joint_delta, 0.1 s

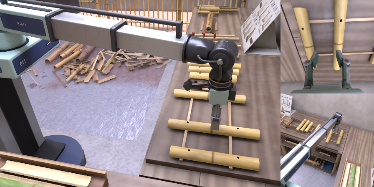R joints 11 87 230 199 0 -87 -11, 921 -171 123, 0 0 -100, 0 100 0, 54. Torso joints 623. Camera 889 -838 670, -25 79 -56, 96 26 -6

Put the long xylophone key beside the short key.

R540493508509498507460500
